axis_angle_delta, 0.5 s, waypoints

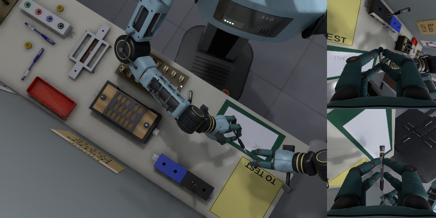R 410 102 123, -9 74 -67, -76 38 53, 3, tips 19 -8 130, 19 11 130, -19 11 130, -19 -9 130. L 475 180 192, 17 -65 -74, 9 -74 67, 3, tips 19 8 130, 19 -11 131, -19 -4 130, -19 6 130. Base. Camera 525 -109 1186, -11 -4 -99, -32 95 -1

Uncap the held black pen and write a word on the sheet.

right position: 0.3 2.9 -1.1; rotation: -0.10 0.63 -0.77 37.5; gripper: 0.0; thumb: 0.0 2.2 -1.3; index: 0.0 -3.4 -2.3; middle: 0.0 -3.3 -2.2; ring: 0.0 3.3 -2.3
left position: 3.0 0.0 7.4; gripper: 0.0; thumb: 0.0 -2.4 -1.4; index: 0.0 3.6 -2.5; middle: 0.0 3.2 -2.5; ring: 0.0 -3.2 -2.4
base: 0.0 0.0 0.0
